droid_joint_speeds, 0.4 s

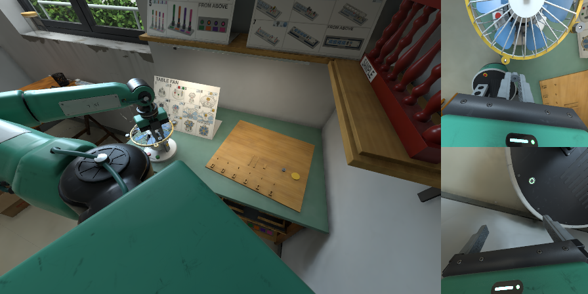R joints -52 11 -5 79 8 -26 44, -81 -305 434, 0 1 -100, 64 77 1, 110. L joints 82 121 -92 128 -92 80 88, 247 579 993, 0 0 -100, 99 -16 0, 15. Torso joints 680. Base. Head 46 49. Camera 103 58 1469, 46 47 -75, 72 -70 0

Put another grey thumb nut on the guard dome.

[-0.01, 0.00, 0.00, 0.01, 0.00, 0.00, 0.00, 0.00, -0.02, 0.12, -0.10, -0.08, -0.04, -0.10, -0.11, 1.00, -0.002, 0.000, 0.000, 0.000, 0.00, 0.00]
